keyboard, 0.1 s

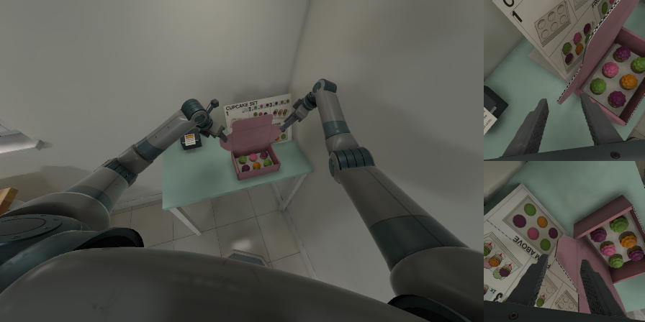R 230 595 659, -38 90 22, -48 0 -87, 53. L -111 596 565, 21 90 38, 87 0 -49, 53. Base. Head 11 54. Camera 825, 0 82 58, 100 0 0

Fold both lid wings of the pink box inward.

R> a1 f10 w2 L> d2 f10 w4
